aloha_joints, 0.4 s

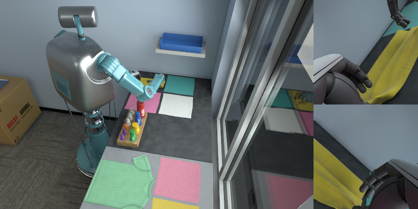R joints 34 27 -40 72 44 -30 -8, 587 -185 42, 23 12 -96, 85 45 26, 28, tips 15 26 124, 21 68 125, 4 69 126. L joints 26 2 -60 83 -29 -69 71, 482 -9 40, 26 2 -97, -96 -7 -26, 33, tips 15 -21 125, 21 -68 125, 4 -69 125. Torso joints 358. Base. Camera -591 -1135 1193, 56 47 -68, 66 -75 2
[0.457, 0.042, -1.039, 1.442, -0.500, -1.210, 1.233, 0.34, 0.015, -0.021, 0.125, 0.021, -0.068, 0.125, 0.004, -0.069, 0.125, 0.586, 0.473, -0.697, 1.250, 0.772, -0.519, -0.134, 0.29, 0.015, 0.026, 0.124, 0.021, 0.068, 0.125, 0.004, 0.069, 0.126, 0.358, 0.000, 0.000, 0.000]

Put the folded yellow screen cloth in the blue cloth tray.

[0.541, -0.004, -0.942, 1.412, -0.357, -1.301, 1.126, 0.30, 0.015, -0.025, 0.124, 0.021, -0.069, 0.126, 0.004, -0.069, 0.125, 0.714, 0.399, -0.705, 1.182, 0.718, -0.696, -0.075, 0.29, 0.016, 0.025, 0.124, 0.021, 0.068, 0.125, 0.004, 0.069, 0.126, 0.358, 0.000, 0.000, 0.000]
